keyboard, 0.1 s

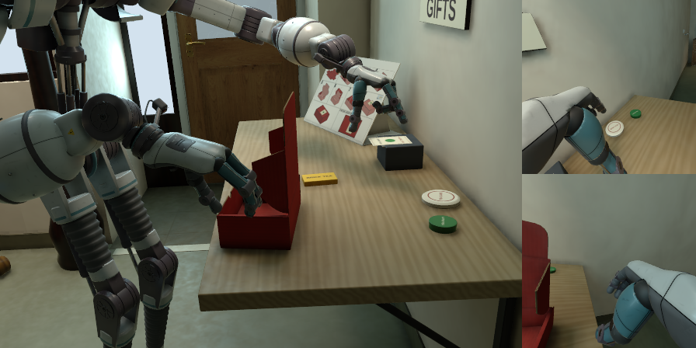R -74 344 755, 40 91 13, 79 -27 -56, 70, tips 21 12 153, 30 103 154, 5 103 154. L 282 334 1184, 1 91 -42, -79 26 56, 84, tips 22 13 152, 22 -129 153, 9 -54 97. Base. Camera 517, -2 36 93, 100 7 0

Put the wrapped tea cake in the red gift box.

-
